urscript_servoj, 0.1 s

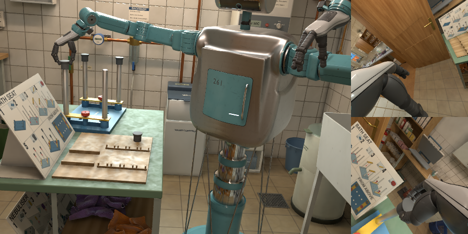R joints 95 98 -77 87 75 -69 24, 393 -672 307, 0 0 -100, 82 -57 0, 30, tips 16 24 124, 21 69 125, 4 68 125. L joints 88 76 -27 118 99 -107 27, 354 360 474, 1 0 -100, -97 26 -1, 96, tips 15 12 123, 21 -106 124, 4 -106 125. Torso joints 355. Base. Camera 1266 641 610, -75 -58 -33, -63 77 8
servoj([1.6571, 1.7116, -1.3427, 1.5122, 1.3051, -1.1990, 0.4208]) # right
rq_move(176) # right
set_thumb([0.016, 0.024, 0.124]) # right
set_index([0.021, 0.069, 0.125]) # right
set_middle([0.004, 0.068, 0.125]) # right
servoj([1.5416, 1.3325, -0.4711, 2.0529, 1.7221, -1.8671, 0.4669]) # left
rq_move(0) # left
set_thumb([0.015, 0.012, 0.123]) # left
set_index([0.021, -0.106, 0.124]) # left
set_middle([0.004, -0.106, 0.125]) # left
set_torso([0.355])
set_base([0.000, 0.000, 0.0000])

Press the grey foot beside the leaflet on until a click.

servoj([1.6645, 1.7056, -1.3233, 1.5065, 1.3036, -1.2241, 0.4130]) # right
rq_move(215) # right
set_thumb([0.016, 0.037, 0.121]) # right
set_index([0.020, 0.060, 0.123]) # right
set_middle([0.004, 0.062, 0.123]) # right
